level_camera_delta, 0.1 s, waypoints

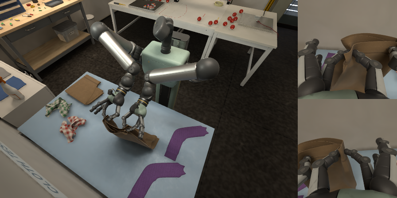R -227 654 372, -47 30 -83, -87 0 49, 2, tips 0 -22 143, 23 78 145, 0 -2 143, -23 78 145. L -105 669 309, -46 31 -83, -87 1 49, 1, tips 0 21 144, 23 -77 145, 0 2 145, -23 -77 146. Base. Camera 1824, 0 80 60, 100 0 0

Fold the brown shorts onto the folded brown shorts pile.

R499464499501500499498t500514495i500500500m500482489r500500500 L500464499501500500499t500486495i500500500m500519488r500499499 B501500499
